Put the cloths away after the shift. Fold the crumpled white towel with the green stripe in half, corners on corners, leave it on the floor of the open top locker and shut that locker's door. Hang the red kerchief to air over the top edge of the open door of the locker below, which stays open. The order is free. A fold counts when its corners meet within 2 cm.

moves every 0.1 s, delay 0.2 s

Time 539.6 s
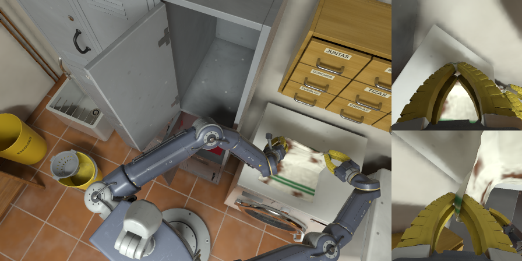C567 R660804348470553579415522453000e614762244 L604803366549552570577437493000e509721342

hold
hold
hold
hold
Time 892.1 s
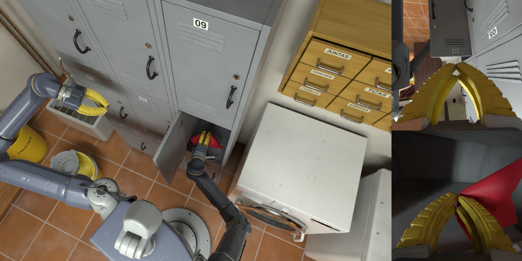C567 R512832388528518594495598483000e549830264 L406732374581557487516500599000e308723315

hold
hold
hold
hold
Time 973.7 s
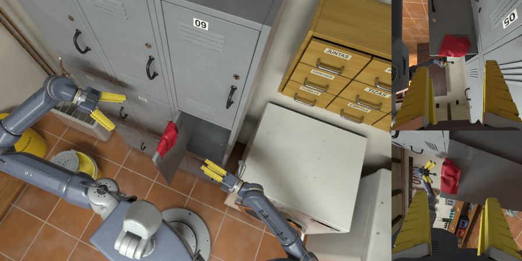C567 R508769323417508556516598509110e607791225 L417732370580558485519500598107e310724322

L493499503
R501500499500500500500
hold
R500500500
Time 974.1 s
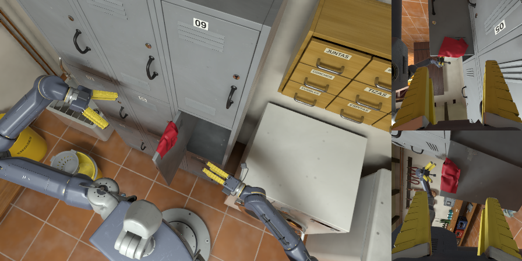C567 R509769322418509556517598510110e607790223 L413732371581558487516500599107e309723318

hold
L500500500
hold
hold
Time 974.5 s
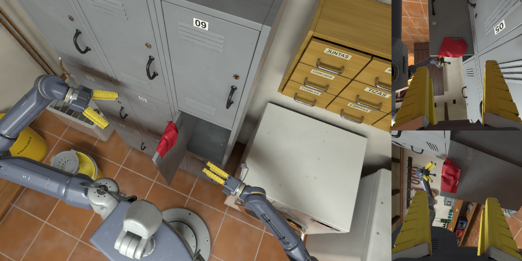C567 R509769322418509556517598510110e607790223 L413732371580558487516500599107e309723318

hold
hold
hold
hold
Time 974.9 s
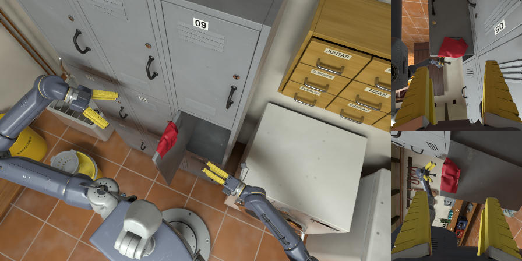C567 R509769322418509556517598510110e607790223 L413732371580558487516500599107e309723318

done
